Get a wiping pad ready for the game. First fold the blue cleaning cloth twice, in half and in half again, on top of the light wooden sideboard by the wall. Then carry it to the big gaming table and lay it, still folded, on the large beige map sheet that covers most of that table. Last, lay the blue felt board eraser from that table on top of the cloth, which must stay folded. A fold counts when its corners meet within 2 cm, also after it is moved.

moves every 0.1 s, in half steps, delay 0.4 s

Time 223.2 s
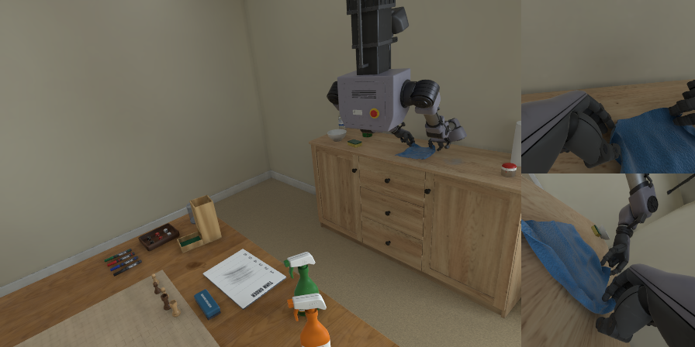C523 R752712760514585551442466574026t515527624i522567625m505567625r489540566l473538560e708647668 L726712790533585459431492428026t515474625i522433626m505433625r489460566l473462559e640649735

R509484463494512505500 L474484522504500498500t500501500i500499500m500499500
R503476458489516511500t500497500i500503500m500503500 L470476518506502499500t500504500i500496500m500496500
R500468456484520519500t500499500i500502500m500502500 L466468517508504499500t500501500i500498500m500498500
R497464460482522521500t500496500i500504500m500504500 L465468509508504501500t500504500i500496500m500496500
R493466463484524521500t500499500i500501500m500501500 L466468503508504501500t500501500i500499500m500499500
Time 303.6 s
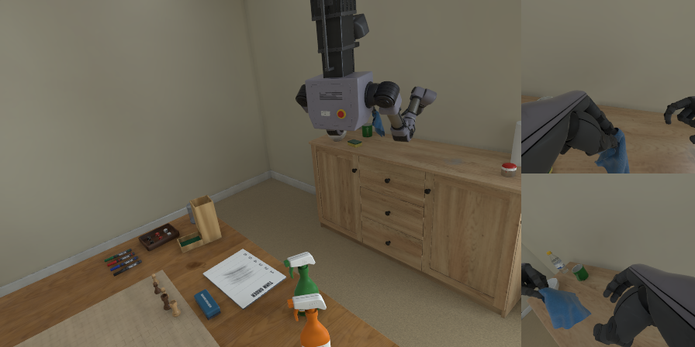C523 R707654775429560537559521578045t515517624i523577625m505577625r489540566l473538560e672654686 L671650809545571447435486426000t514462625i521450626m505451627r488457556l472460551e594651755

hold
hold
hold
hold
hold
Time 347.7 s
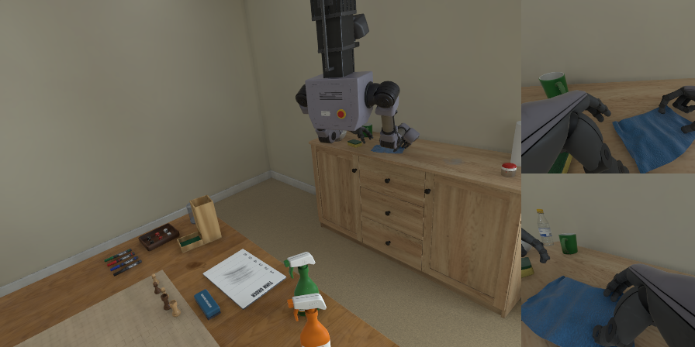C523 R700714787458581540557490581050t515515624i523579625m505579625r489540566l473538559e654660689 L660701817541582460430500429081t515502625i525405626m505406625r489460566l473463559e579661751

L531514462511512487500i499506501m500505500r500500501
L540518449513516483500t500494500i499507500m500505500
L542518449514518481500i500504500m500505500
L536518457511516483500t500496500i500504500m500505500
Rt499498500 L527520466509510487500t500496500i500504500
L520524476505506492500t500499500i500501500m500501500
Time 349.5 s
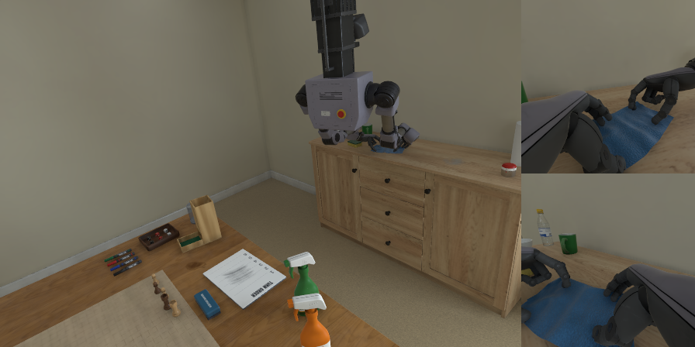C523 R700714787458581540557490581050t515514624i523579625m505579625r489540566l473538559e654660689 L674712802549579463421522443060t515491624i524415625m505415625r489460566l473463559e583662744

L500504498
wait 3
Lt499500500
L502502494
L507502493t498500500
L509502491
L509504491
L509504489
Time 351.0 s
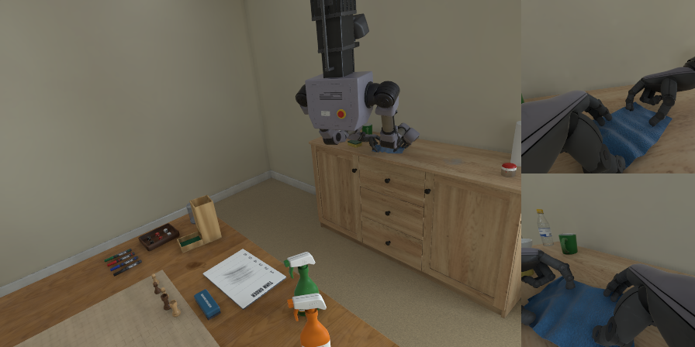C523 R700714787458581540557490581050t515514624i523579625m505579625r489540566l473538559e654660689 L676712800548579463421522443060t515491624i524415625m505415625r489460566l473463559e585662743

hold
Lt501500500
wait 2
L500488500
L498478502500500502500t500499500i500501500m500502500
L491478511500496504500m500501500r500500499
L482486521498490502500
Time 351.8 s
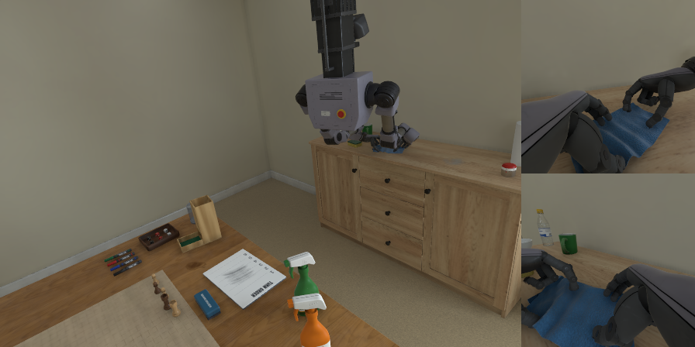C523 R700714787458581540557490581050t515514624i523579625m505579625r489540566l473538559e654660689 L678713798548579463421522443060t515490624i524415625m505415625r489460566l473463559e586662742

L474492528498486502500t500497500i500502500m500503500r500501500
L471498532500486502500t500499500i500501500m500501500r500501500
L473500534500486500500t500499500r500500499
Rt499499500 L471500534500484500500t500498500i500502500m500502500r500499500
L471500532500486500500t500495500i500505500m500505500
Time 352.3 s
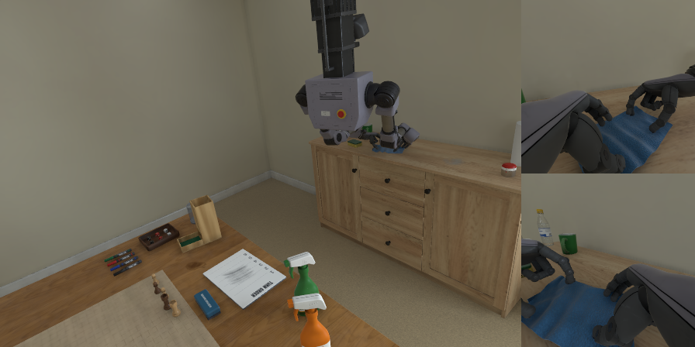C523 R700714787458581540557490581050t515514624i523579625m505579625r489540566l473538559e654660689 L676709801548580464422520440058t515490624i524416625m505416625r489460566l473463559e585662741

L476502526500488500500m500505500r500500501
L487500517t499500500i500501500m500501500
Lt500499500i500501500m500501500
Li500502500m500501500
Lt500499500i500501500
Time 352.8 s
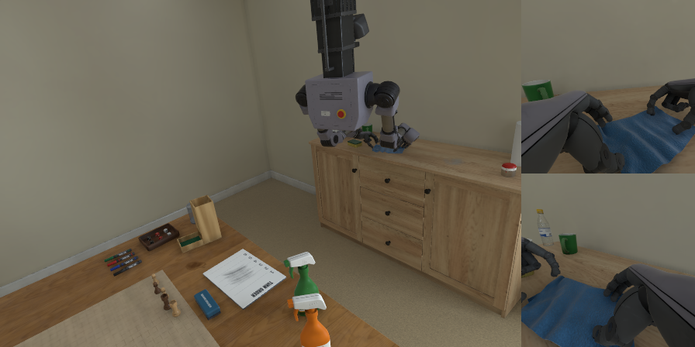C523 R700714787458581540557490581050t515515624i523579625m505579625r489540566l473538559e654660689 L669708810552580471431519430052t515487624i524419625m505420625r489460566l473463559e580664742

L502502498498500502500i500501500
Rt498498500 L506508500498502502500t500499500
L512512503498506504500
L514516503496508504500
L512514501496506504500
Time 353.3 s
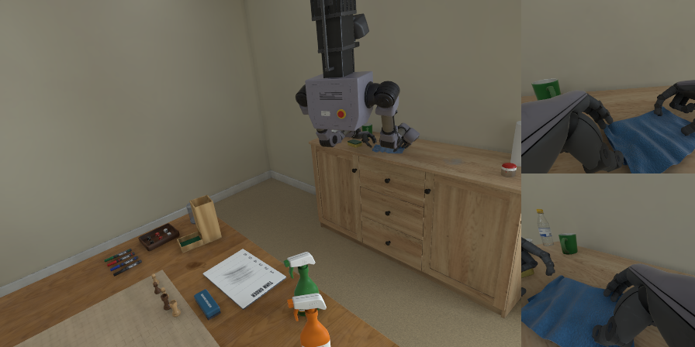C523 R700714787458581540557490581050t515515624i523579625m505579625r489540566l473538559e654660689 L667708812553580472433519428046t515484624i523423625m505423625r489460566l473463559e579664743

L506516499496504506500
L504514498496502506500
L502510500496500504500
hold
hold
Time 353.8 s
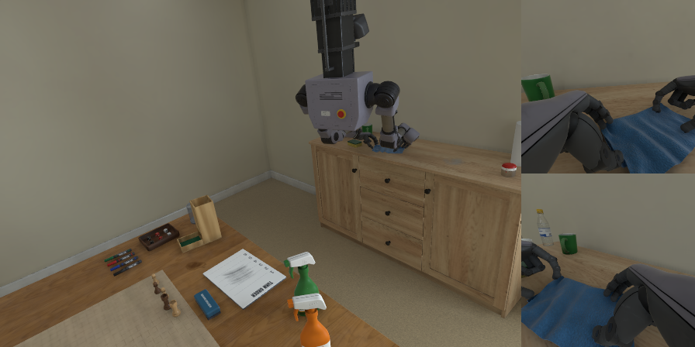C523 R700714787458581540557490581050t515514624i523579625m505579625r489540566l473538559e654660689 L670712812549581467429515431045t515483624i523423625m505423625r489460566l473463559e582662747

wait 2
L498502498
L498504498
L500506500
L500506500
L500506500t499500500
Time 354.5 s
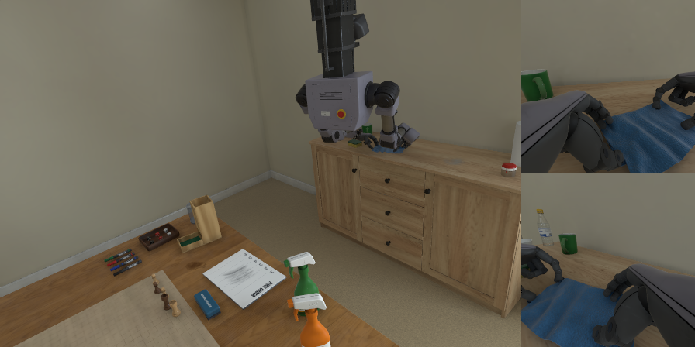C523 R700714787458581540557490581050t515514624i523579625m505579625r489540566l473538559e654660689 L670713812547581465429512431045t515483624i523423626m505423625r489460566l473463559e584660749

Lm500499500
hold
hold
Lt498500500
Lt497499500
Rt499499500
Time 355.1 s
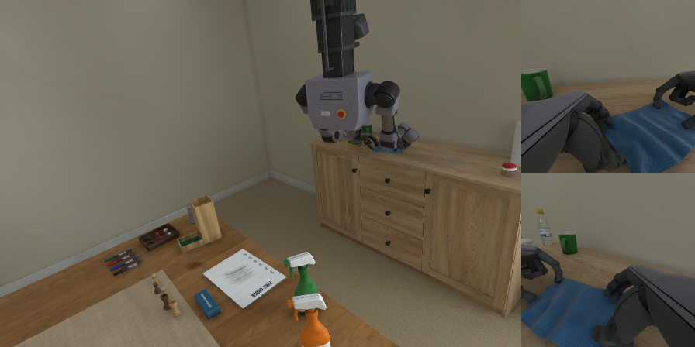C523 R700714787458581540557490581050t515514624i523579625m505579625r489540566l473538559e654660689 L670714813547581465429511431046t516484624i523423625m505423625r489460566l473463559e584660749

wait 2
Lt497502500i500498500m500496500
L500506500t496502500
L502506500500500502500t496504500i500497500m500495500
L504506502t496505500i500497500
Lt496504499i500497500
Rt498499500 L502504500500500500500t496506499i500496500m500497500
L502504502t496505499m500498500
L502504502t496507500i500496500m500496500
L502506502500500502500m500498500
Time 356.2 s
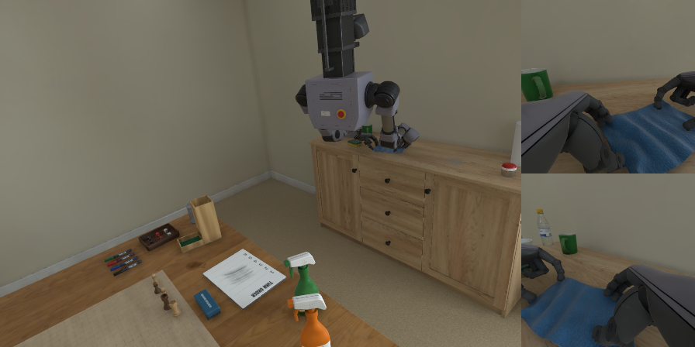C523 R700714787458581540557490581050t515514624i523579625m505579625r489540566l473538559e654660689 L671714813546581464429510431053t516487625i523420626m505418625r489460566l473463559e585659750

L502506502t496507500i500496500m500496500
L500506502t497507499i500497500m500497500
hold
L496506498
Lt497504500
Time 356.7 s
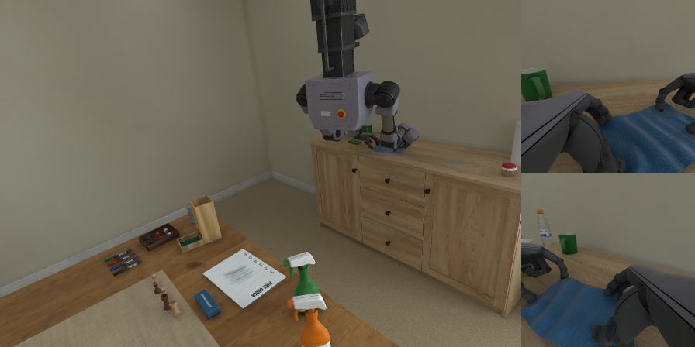C523 R700714787458581540557490581050t515514624i523579625m505579625r489540566l473538559e654660689 L672714814546581464429509430063t515493624i524415626m505414625r489460566l473463559e586658751

hold
hold
Rt498500500 L496504496502502498500i500499500m500499500
L494504496507502493500
L494502496511502487500
L493504493513502485500t497502500
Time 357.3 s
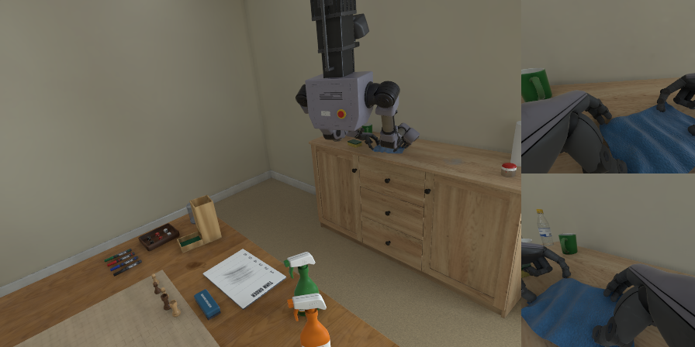C523 R700714787458581540557490581050t515514624i523579625m505579625r489540566l473538559e654660689 L673714815546581464429509430070t515496624i524412626m505412625r489460566l473463559e587657752

L495506494511502489500t499497500i500502500m500502500
L495508492506504495500t499498500i500500499m500501500r500500499
L495510490504506496500t499498500i500499500
Rt499500500 L497508490502508496500t498498500i500501500m500501500l500500499
L497508490502508496500t498498500r500500499
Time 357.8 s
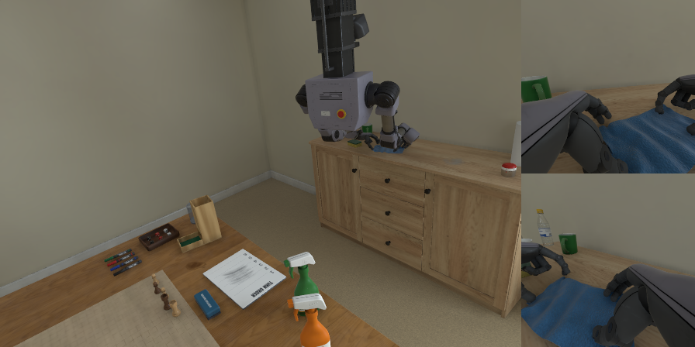C523 R700714787458581540557490581050t515514624i523579625m505579625r489540566l473538559e654660689 L672713815552580469429520433071t516497624i524411626m505411625r489460566l473463559e584659750

L497506490502506496500
L495508490502506498500t498499500i500501500m500502500
L497508490502506498500i500501500m500502500
L497508492502506496500t498500500i500502500m500503500
L497506492502508496500i500502500
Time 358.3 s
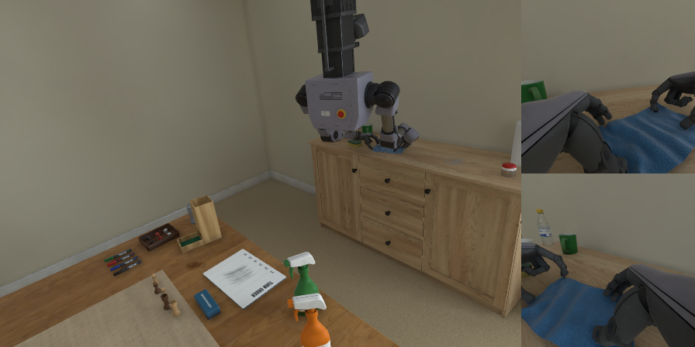C523 R700714787458581540557490581050t515514624i523579625m505579625r489540566l473538559e654660689 L671712813552579468426524437065t517493624i524413625m505413625r489460565l473463558e582660751

L495508490502508496500t498500500i500502500m500502500
L495506490502506496500i500502500m500502500
L495508492502506496500t498501500i500502500m500502500
L495508492502506496500t498501500i500503500m500502500
L495506492502506496500m500502500
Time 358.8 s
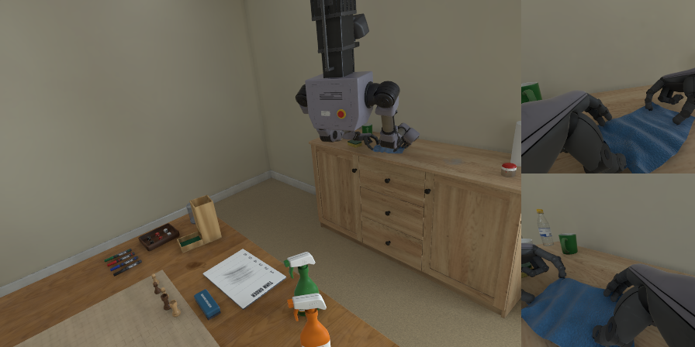C523 R700714787458581540557490581050t515514624i523579625m505579625r489540566l473538559e654660689 L671713812552579466422526443058t517488624i524415625m505416625r489460565l473463558e581660752

L493506491502508496500t498501500i500502500m500502500
L493508491502508494500i500502500m500502500
L493506493502506494500t499502501i500502500m500503500
L493506493504506494500i500503500
L493506493504508494500t498503501m500502500
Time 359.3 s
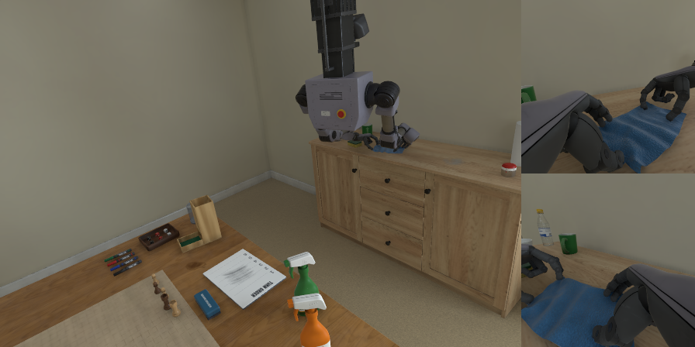C523 R700714787458581540557490581050t515515624i523579625m505579625r489540566l473538559e654660689 L670713811552578465420530448050t516484624i524418625m505418625r489460565l473463558e580660753

L495506494502506494500t498503500i500503500m500502500
Lt498503500m500503500
L498508496498500506500i500502500
L502508498491500517500i500502500m500502500
L504508500486500523500t498504501i500502500m500502500
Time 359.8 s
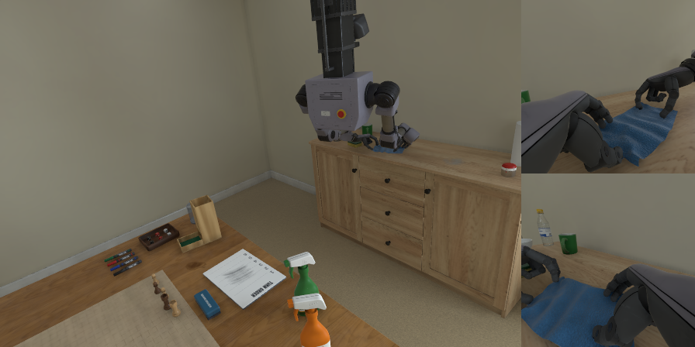C523 R700714787458581540557490581050t515514624i523579625m505579625r489540566l473538559e654660689 L669713810554576464419536454042t517479624i523421625m505422625r489460565l473463558e578659755

L504508500488500523500t498503501i500502500
L502506498490500519500m500502500
L500504498493500511500i500502500
L498504498t498502500m500502500
L498504498500500502500t499502500i500502500
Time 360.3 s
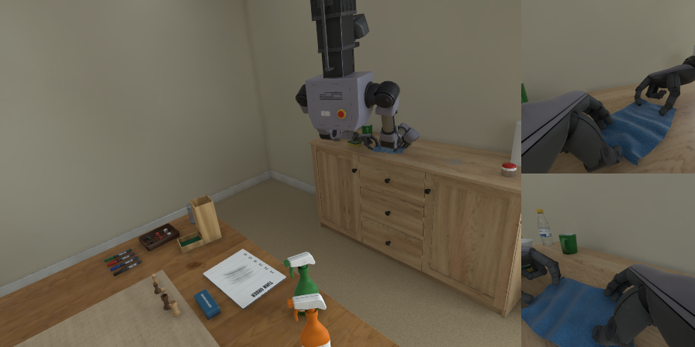C523 R700714787458581540557490581050t515514624i523579625m505579625r489540566l473538559e654660689 L669714810545579458415523452037t517477624i523424625m505425625r489460565l473463558e581657756

hold
L498504498t499502501m500501500
hold
Li500501500
Lt498501500m500501500
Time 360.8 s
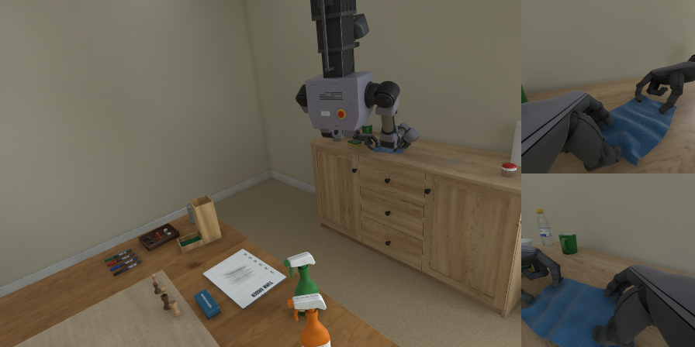C523 R700714787458581540557490581050t515515624i523579625m505579625r489540566l473538559e654660689 L669714810539581455414515451034t516477624i523427625m505428625r489460565l473463558e585655758

L500506498498500502500
L500508498496500506500t498502500
L500506498496500506500m500499500r500500501l500500501
Rt498499500 Lm500499500r500500502
hold
L496508498t499502500m500499501l500500501
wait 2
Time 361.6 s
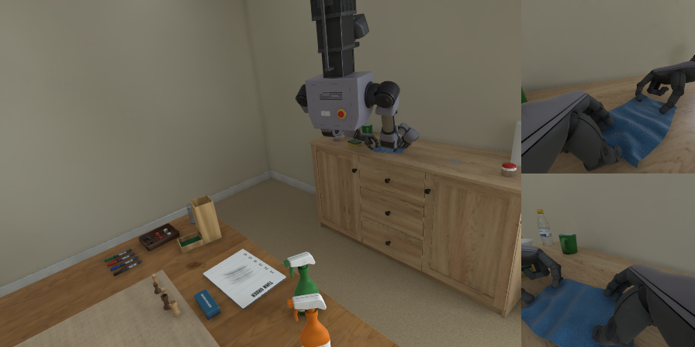C523 R700714787458581540557490581050t515515624i523579625m505579625r489540566l473538559e654660689 L669714810537581454413512451034t516477624i523428625m505429625r489460565l473463558e586654759

Lt498505501i500497500m500496502
L498508498498496502500m500495502
L500508500498494504500t498507501i500496500m500493502
L500508500500494504500t498508500m500492501
L500508500500494502500m500492501
L498508500498494502500t498508500i500498500m500491501
L498506500498494502500t498507500
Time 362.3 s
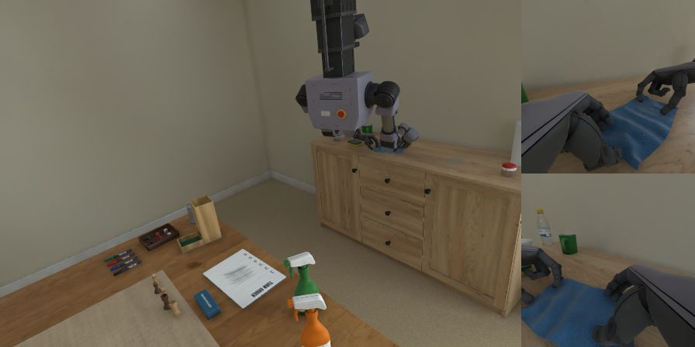C523 R700714787458581540557490581050t515514624i523579625m505579625r489540566l473538559e654660689 L670714810537580454414511450037t516479625i523426625m505428625r489460566l473463560e586654759

Rt499500500 L500506500500494502500t498509500i500496500m500492501
L500508500500494502500
L500508500498494502500t498509500i500496500m500494500
L500506500498494502500t498509500i500497500
L500506500500492502500t498509499i500496500m500495499
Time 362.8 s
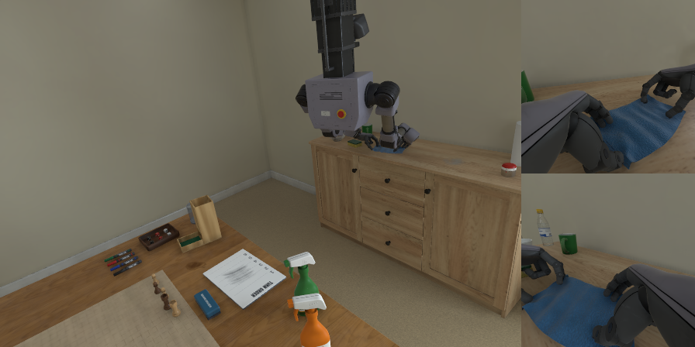C523 R700714787458581540557490581050t515514624i523579625m505579625r489540566l473538559e654660689 L670714811539581455417509445049t515485624i523423625m505419626r489460566l473463560e586654758

L500508500500494502500
L498508498m500498500
Lt499500500i500502500m500500501r500500499l500500499
L496506496t500498501i500502500m500501501
Lr500500498
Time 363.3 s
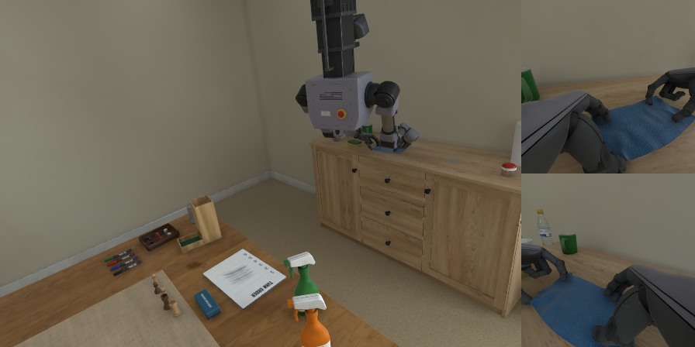C523 R700714787458581540557490581050t515515624i523579625m505579625r489540566l473538559e654660689 L671714812540581457420508440062t515492624i524417625m505413625r489460566l473463560e587655756

R500504498 Lt500498500l500500499
Rt498499500
hold
R498502498 L498498498
L498494498t499500500i500498500m500502500r500500501l500500501
L504488498500496500500t500503500i500495500m500500499
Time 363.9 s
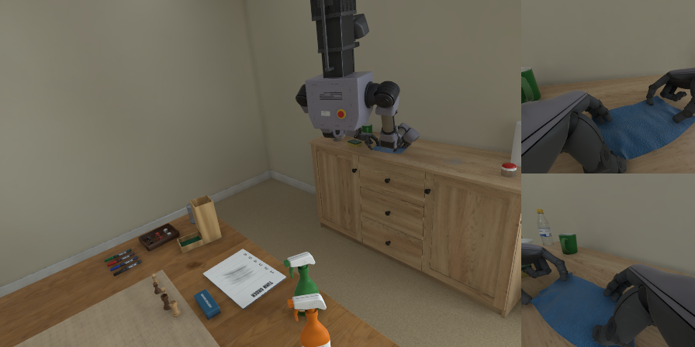C523 R700714787458581540557490581050t515515624i523579625m505579625r489540566l473538559e654660689 L671714812540581457421507440062t516492625i524418625m505412625r489460565l473463559e587655756

L516482499500488500500t500506500i501492500m500497500r500500502
L526486500500482500500t500503500i500496500m500499500r500500501
L530492500500480500500t500504500i500495500m500496500
L522498502500484502500t500506500i501494500m500494500
hold
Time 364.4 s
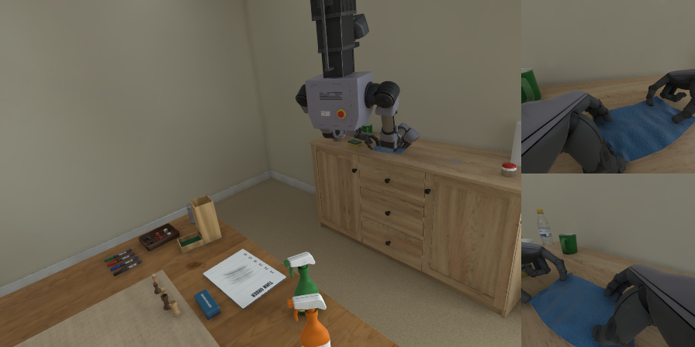C523 R700714787458581540557490581049t515515624i523579625m505579625r489540566l473538559e654660689 L671713812541581457421507439062t515492624i524416625m505413625r489460565l473463559e586656755

Rt497498500
hold
hold
hold
hold
